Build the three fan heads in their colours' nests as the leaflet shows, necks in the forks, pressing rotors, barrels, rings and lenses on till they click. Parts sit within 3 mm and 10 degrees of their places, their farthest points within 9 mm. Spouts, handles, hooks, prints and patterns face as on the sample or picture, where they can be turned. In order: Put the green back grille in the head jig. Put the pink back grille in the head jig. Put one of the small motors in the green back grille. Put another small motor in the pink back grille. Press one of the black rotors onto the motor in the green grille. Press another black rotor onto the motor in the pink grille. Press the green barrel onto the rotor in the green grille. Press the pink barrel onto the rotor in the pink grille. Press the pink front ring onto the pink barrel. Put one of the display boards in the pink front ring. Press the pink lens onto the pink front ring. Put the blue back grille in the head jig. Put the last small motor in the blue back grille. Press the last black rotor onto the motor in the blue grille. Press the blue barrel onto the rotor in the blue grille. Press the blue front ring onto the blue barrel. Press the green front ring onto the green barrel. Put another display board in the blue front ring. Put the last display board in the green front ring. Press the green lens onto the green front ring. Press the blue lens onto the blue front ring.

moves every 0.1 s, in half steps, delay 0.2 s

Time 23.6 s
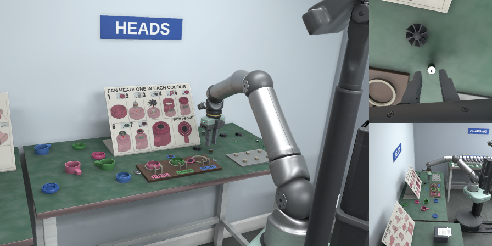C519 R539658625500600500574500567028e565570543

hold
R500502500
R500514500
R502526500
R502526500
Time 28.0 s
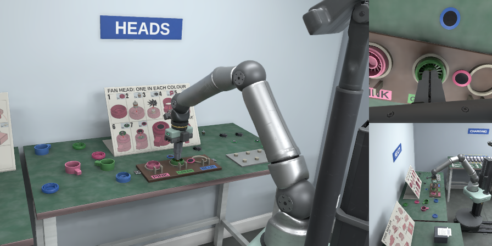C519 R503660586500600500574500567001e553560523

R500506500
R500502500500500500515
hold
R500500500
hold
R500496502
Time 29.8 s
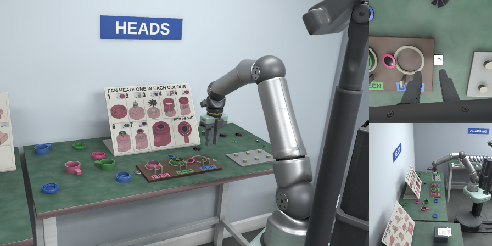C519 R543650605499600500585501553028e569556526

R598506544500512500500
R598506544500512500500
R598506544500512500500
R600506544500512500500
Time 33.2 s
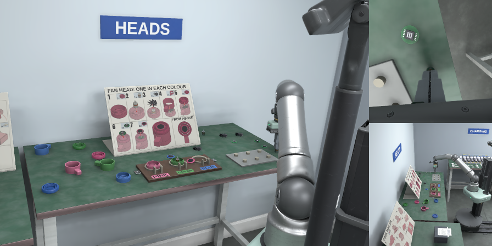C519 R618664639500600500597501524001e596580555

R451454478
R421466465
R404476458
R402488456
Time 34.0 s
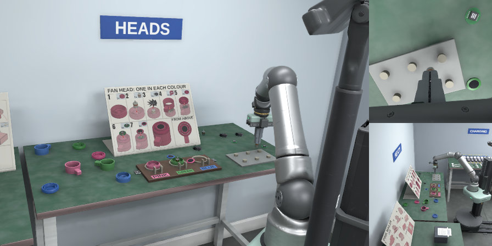C519 R589653626500600500597500525001e583565542

R400494454
R400494456
R400494456
R402494456
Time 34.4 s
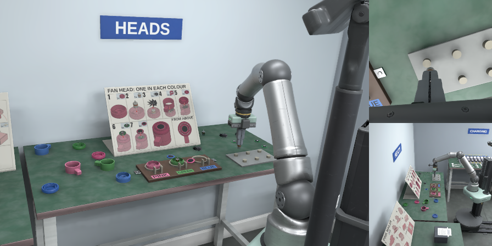C519 R567652615500600500597500524001e575559533

R402494454
R400494456
R400494456
R400494456
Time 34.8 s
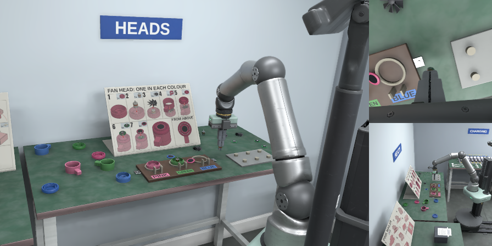C519 R545651605500600500597500524001e568556526

R400494454
R400494456
R402494456
R402494456
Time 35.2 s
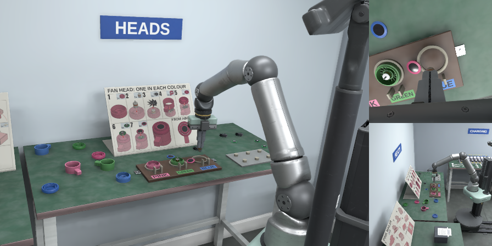C519 R523650595500600500597500524001e561555521

R400494456
R400496456
R402498454
R406502456
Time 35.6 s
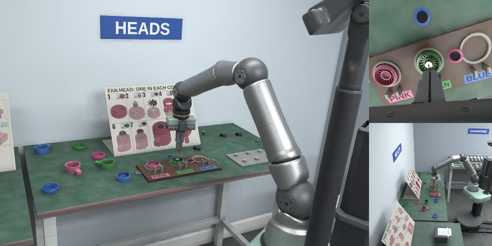C519 R501648585500600500597500524001e553557518

R421516465
R441528474
R467530485
R488524492
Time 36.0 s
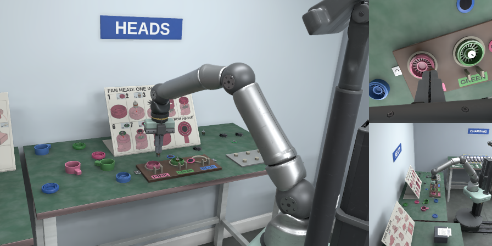C519 R481651576500600500597500524001e542562516

R498512500
hold
hold
R500508500
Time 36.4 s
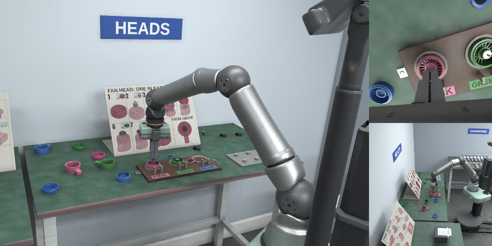C519 R479655575500600500597501524001e540563517

R500514500
R500516500
R502516500
R500516500
R500516500
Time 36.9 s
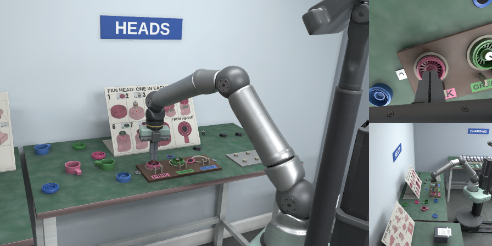C519 R479657575500600500597501524001e540564517

R500516500
R500518500
R500514500
hold
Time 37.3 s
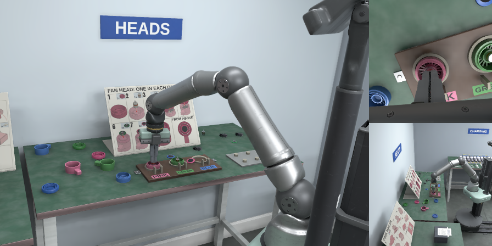C519 R479659575499600500597501524001e539564518

hold
R500520500
R500526500
R502530500
R502536500
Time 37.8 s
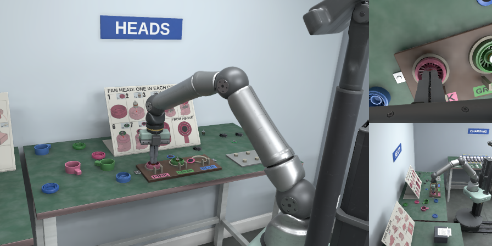C519 R479660575499600500597501524001e539564518

R502538500
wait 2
R500520500
R500504500498500498515
R500502500
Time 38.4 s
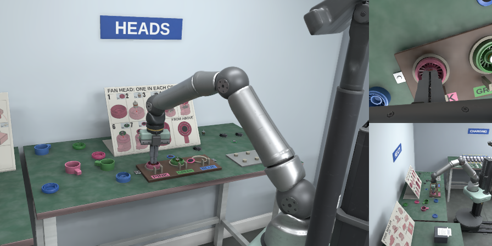C519 R479660575499600500597501524001e539565518

R500500500
hold
R500494502
R502478504
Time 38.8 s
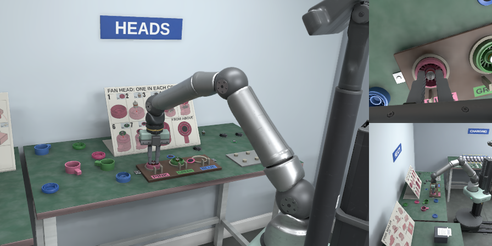C519 R479660575500600499597501524016e539565518

R506460510
R525450533
R544454556500500500538
R559474574
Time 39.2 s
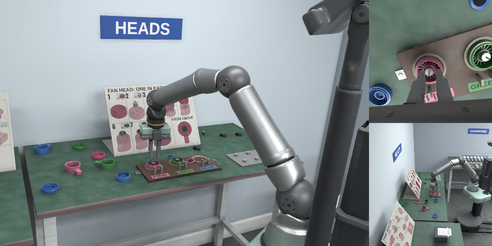C519 R482653578500600499597501525016e541563518

R563498580
R567510584
R567512584
R567512584
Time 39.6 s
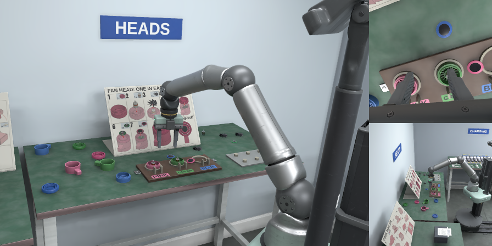C519 R495650595499600499597501524054e546565526

R565512582
R565510582
R565512584
R565516582
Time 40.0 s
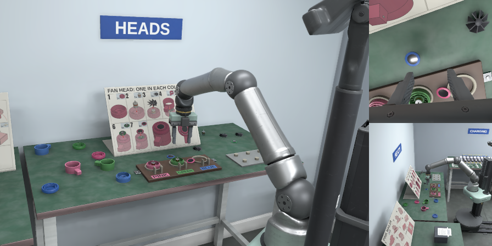C519 R510652614499600499597501524054e550571537

R561520576502500498500
R548528562
R534536545
R519534525
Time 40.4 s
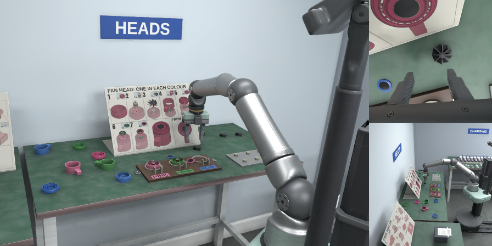C519 R523657630500600500597500525054e554580548

R508526510
hold
R500504500
hold
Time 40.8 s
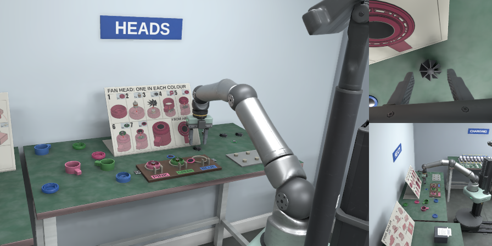C519 R525662634500600500597500525054e555584551

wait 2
R500514498
R500528500
R500528500
R500520500
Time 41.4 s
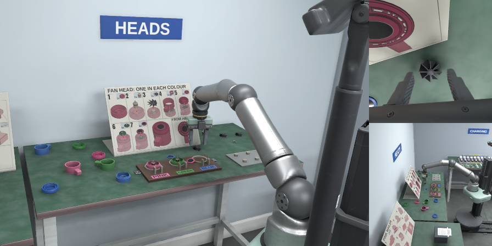C519 R525663634500600500597500524054e555584551

hold
hold
R500500500500500502480
hold
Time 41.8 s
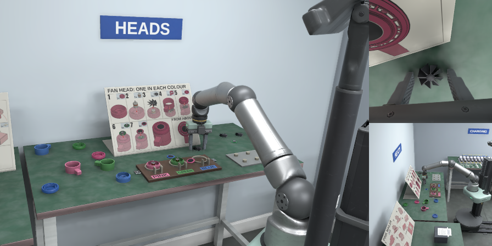C519 R525668634500600500597500524054e554585551

hold
hold
R500498498
R496484492500502498493
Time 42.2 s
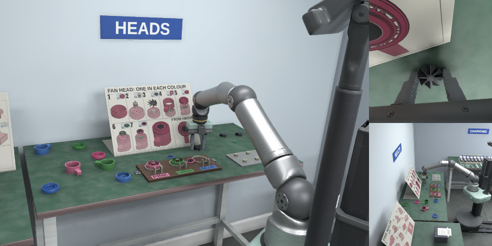C519 R525668634499600500597501524040e555585552

R489468480500504498504
R476462453500508500500
R467464429500512500500
R459468416500512500500
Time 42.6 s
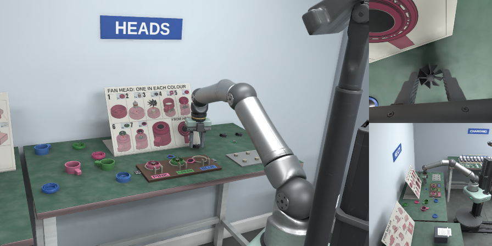C519 R524664630500600500597500522040e554583549

R459474414500512500500
R459478412498514500500
R457478412498514500500
R459480414500514500500
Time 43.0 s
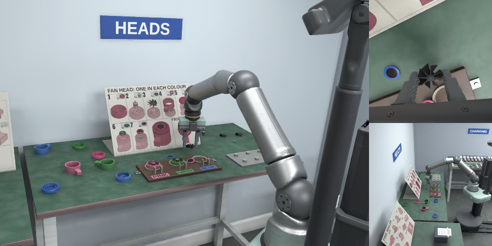C519 R515657612500600500599500513040e552570536

R461482415500512500500
R465492427498510500500
R472502443498508500500
R483510467500506500500
